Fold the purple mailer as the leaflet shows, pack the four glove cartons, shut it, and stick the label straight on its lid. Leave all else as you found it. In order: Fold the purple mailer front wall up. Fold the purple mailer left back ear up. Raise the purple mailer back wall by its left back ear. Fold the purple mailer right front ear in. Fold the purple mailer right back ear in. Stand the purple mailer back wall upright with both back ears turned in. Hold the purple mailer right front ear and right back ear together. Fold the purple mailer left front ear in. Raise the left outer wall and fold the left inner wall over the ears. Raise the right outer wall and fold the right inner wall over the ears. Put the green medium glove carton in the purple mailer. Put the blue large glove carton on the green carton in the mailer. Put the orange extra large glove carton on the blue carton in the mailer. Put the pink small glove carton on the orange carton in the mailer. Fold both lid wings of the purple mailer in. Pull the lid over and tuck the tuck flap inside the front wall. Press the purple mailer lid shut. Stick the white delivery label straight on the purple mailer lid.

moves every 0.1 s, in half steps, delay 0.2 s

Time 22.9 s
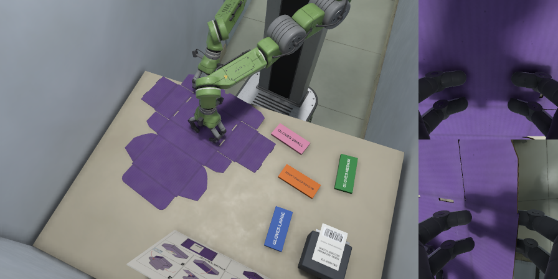C562 R476768451473590465554545571036t519475631i518527631m482527631r482475630e520720545 L479771400491599489580500440048t518532629i518468628m482468630r482532630e548696447

R478452462504500495500i500496499m500496499 Lt500500503i500499504
R471462454i500495498m500495498 Lt500499504i500498505
R468474449503500498500
R467484448503500498500i500494498m500494498
R466496446503502498500
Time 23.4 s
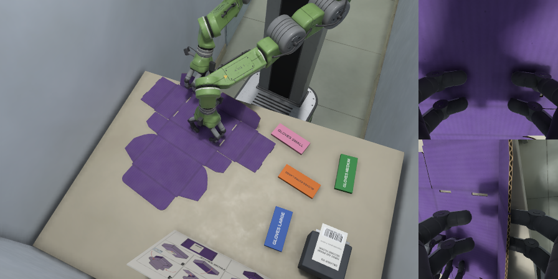C562 R470756443475591467555541573036t519475631i518527631m482527631r482475630e515718533 L479771400491599489580500440047t518532630i518469630m482468630r482532630e548696446

R467508448503502498500 Li500497504
R469520451503500498500m500495499 Lt500500503
R470528457502500496500
R481520474 Li500497504
R493508488i500499501
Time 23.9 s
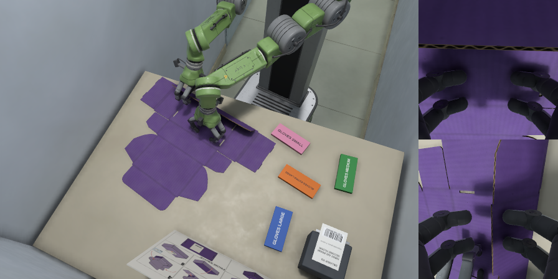C562 R461758430478593471556537574032t519475631i518523630m482525630r482475630e508717517 L479770399491599489580501440047t519531631i518468630m482468630r482532630e548696446

Lt500501503
Ri500500501
R502504499t500503500i500497501m500496501r500502500
R523490514497498502500t500505500i500496501m500492501r500508500 L504520502499498498500t500502503i500496504
R548478531496496505500t500505500m500491501r500510500 L503510501500496500500e502512503
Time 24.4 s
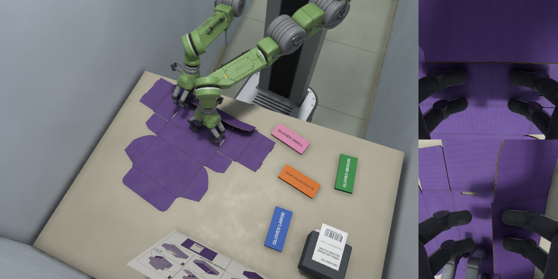C562 R460759429479593471556536575032t519475631i518523629m482525630r482475630e506716514 L478770399491599489580501440047t519531631i518468631m482468630r482532630e548696446

R561484540t500504500i500496501m500496501r500505500 L505490497e511514502
R562500539500498500500i500495500m500502500r500504500 L511466491502498506500t500502502e517510501
R553512528505498497500t500502500i500496500m500503500e514500529 L518444477505502516500t500501499i500498500e533502496
R542518521510500494500t500503500i500499500e505496508 L529434463507504522500t500499497i500502497e525500494
R534522512514500489500t500500499i500498499m500497499r500502499 L534434453509506525500i500503497
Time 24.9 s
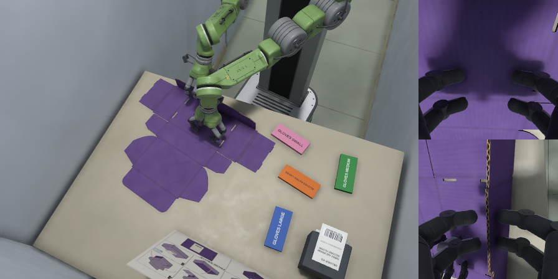C562 R472757436478593469554538575019t519481631i518517630m482519631r482484630e512717525 L479766398489599491581504441052t519533633i518465634m482468630r482532630e550697446

R527522509516500488500t500505497i500490495m500488495r500510495 L533438448511506529500
R518524503516500488500t500510494i500483490m500481490r500517490 L533454444512506530500i500501499
R510524496516500488500t500502501i500502501m500499501r500498501 L528472440512506530500
R503526493517500489500i500507505m500506505r500492505 L526486436511506529500
R498534494519500488500i500509506m500508506r500492506 L525496432511508529500
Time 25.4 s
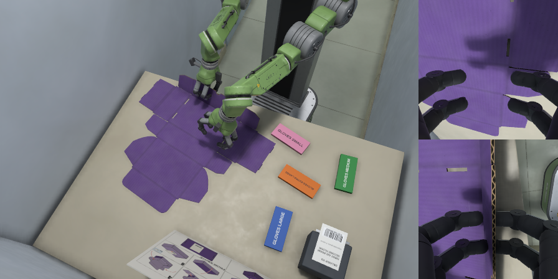C562 R479763438487597482557523579002t519489627i518508626m482508625r482492626e512716523 L487751384464593501573529439048t519532630i518468631m482468630r482532630e561697441

R496530490517500489500i500504502m500504502r500496502 L525500432512508530500
R496524490514500489500i500501500m500501500r500499500 L524500437513506527500
R498514497509500492500r500501499 L515498464506502517500
L505496490
hold
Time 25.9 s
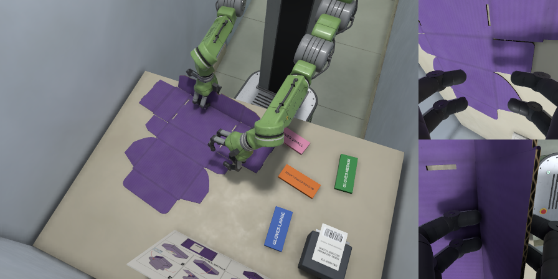C562 R479771436498600497559504581014t519485630i518515631m482516631r482484631e508714512 L492749366442580514559554439048t519532630i518468631m482468630r482532630e567695426

hold
hold
hold
R501500497 L501502502
R499502498 L501502502
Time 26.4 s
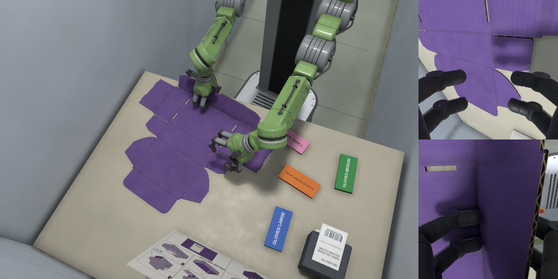C562 R479771437498600497558503581014t519485631i518515631m482515631r482485630e507713511 L492749366441580514558554439048t519532630i518468631m482468630r482532630e568695425

hold
hold
hold
R501498502t500505500i500495500m500495500r500505500
hold
Rt500501500i500495500m500495500r500505500
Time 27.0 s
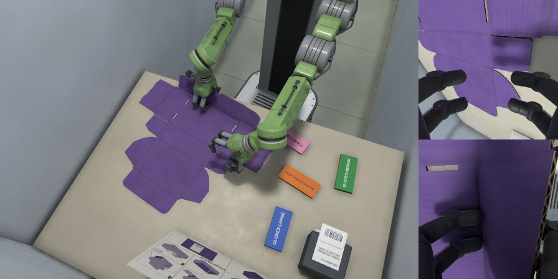C562 R479771436498600497558503581013t519486630i518515631m482515631r482485630e507713510 L492750366441580514558554439048t519532630i518468631m482468630r482532630e568695425

Rt500497500i500495500m500495500r500505500
Ri500495500m500495500r500505500
Ri500495500m500499500r500500499
Rt500504498i500495496m500495496r500506496
Rt500511494i500486490m500486490r500515490
